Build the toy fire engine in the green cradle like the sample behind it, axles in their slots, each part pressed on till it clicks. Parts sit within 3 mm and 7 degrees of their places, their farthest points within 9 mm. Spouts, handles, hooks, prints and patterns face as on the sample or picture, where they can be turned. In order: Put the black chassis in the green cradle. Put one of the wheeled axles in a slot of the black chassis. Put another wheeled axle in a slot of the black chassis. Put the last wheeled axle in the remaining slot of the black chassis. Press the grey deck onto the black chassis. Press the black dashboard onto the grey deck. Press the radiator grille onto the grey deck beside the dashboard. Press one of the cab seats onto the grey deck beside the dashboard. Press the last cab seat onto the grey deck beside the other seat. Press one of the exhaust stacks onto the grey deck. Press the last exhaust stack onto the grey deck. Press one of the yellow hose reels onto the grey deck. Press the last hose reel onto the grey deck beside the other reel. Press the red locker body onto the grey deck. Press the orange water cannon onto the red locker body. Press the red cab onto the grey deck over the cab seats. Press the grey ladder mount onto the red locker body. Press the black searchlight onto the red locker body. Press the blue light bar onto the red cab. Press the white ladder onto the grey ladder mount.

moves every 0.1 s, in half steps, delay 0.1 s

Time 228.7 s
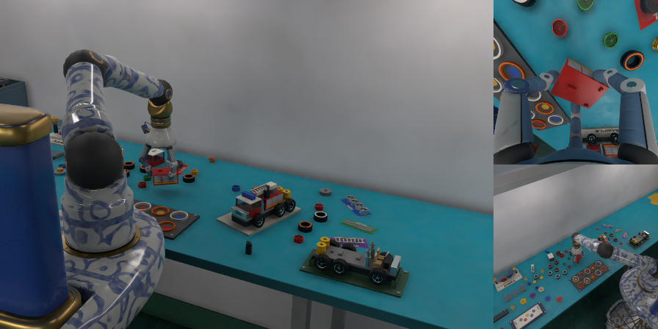C523 R440671641501600500598499521060t500463646i533519646m466519646e406578574

R565412447498504499500
R578426436498506499500
R589444428497510501500
R594458424497514501500
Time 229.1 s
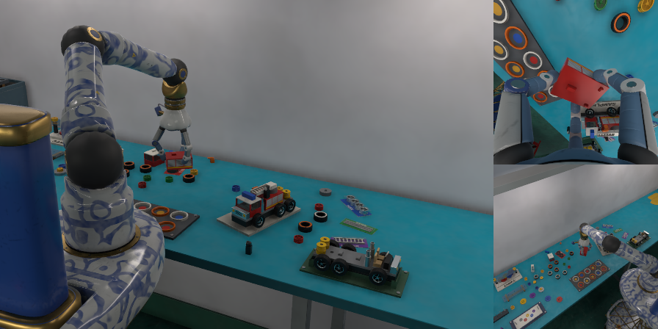C523 R453654629501600500598499518060t500463646i533519646m466519646e408564568

R597474422498518499500
R599488418498518499500e535474490
R601496419498518499500e540484498
R600500421498518499500e547488499
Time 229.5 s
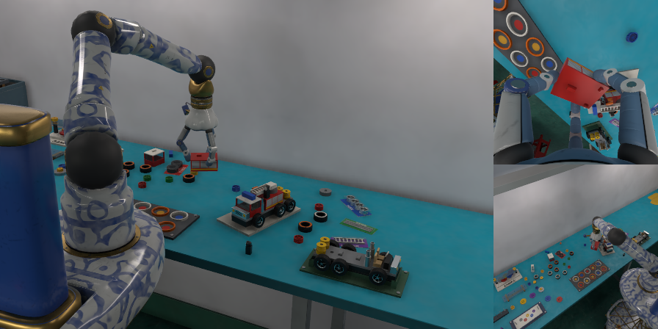C523 R474649613501600500600499506060t500463646i533519646m467519646e416555565

R598500420500518500500e551490499
R599498418500518500500
R598498420498518499500
R598500420498518499500
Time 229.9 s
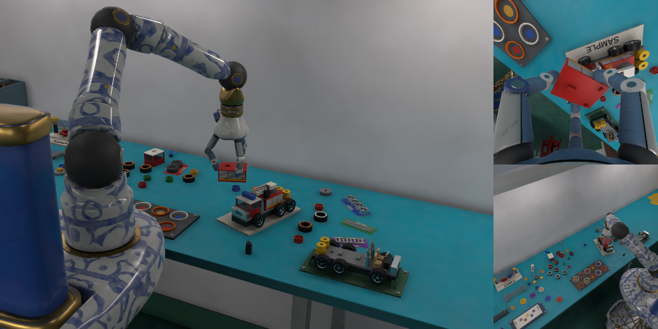C523 R495649596500600499600500493060t500463646i533519646m467519646e427552564

R598500420498518499500
R601500419498518499500e570510498
R600500421500518500500m517492495e573516498
R598500420500518500500e576518492
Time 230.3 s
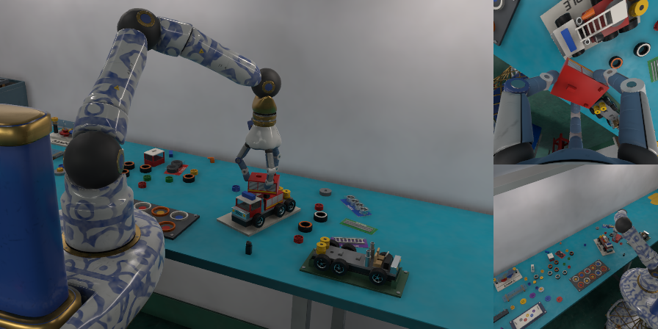C523 R516649579500600499598500480060t500463646i533519646m467519646e441553563

R599498418499518497500e579518487
R599498418499518497500e581520484
R598498420500516500500e584524478
R599500418500516500500e586528473
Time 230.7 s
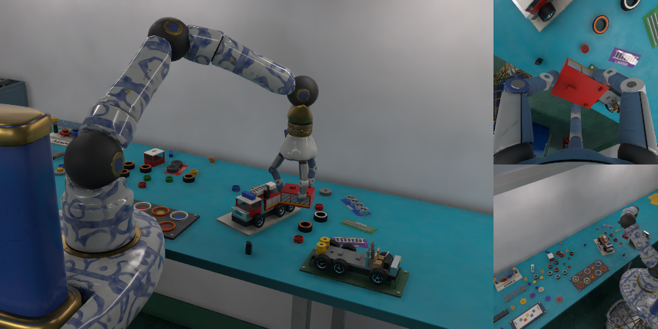C523 R536649562500600498595500467060t500463646i533519646m467519646e458557561

R598508420499516497500e587534469
R592518423499512497500e584538465
R579538434499508497500e576544467
R561554449e563548474
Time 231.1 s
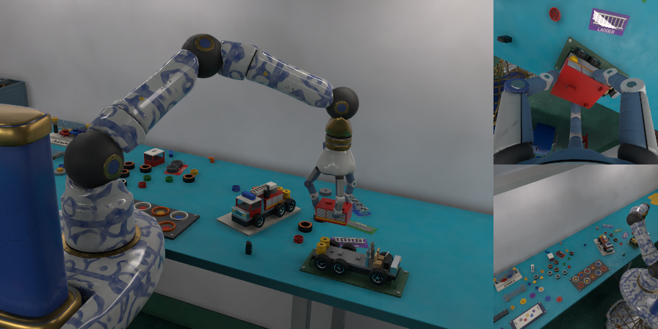C523 R556652545499600498591500458060t500463646i533519646m467519646e477564554

R536562472501502498500e542544487
R516558488
R504544498
R500528500i483492495
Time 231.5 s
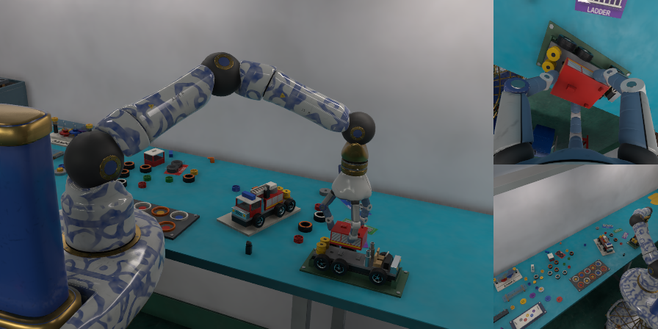C523 R563665540499600498590500457060t500463646i533519646m467519646e487573550

R500512500
hold
R499500502
hold
hold
